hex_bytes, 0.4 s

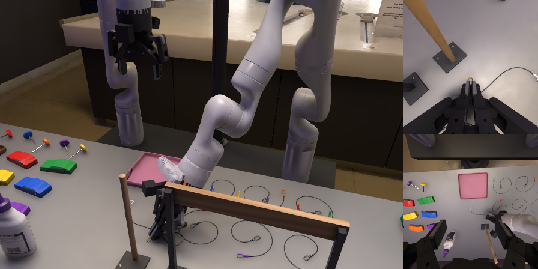R -148 272 741, 0 100 0, 93 0 -36, 85. L -100 576 528, -51 82 -27, -46 0 89, 3. Camera 603, 0 52 86, 100 0 0

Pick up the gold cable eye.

74F89B838584842A577837EE85661F7728357EEFFA
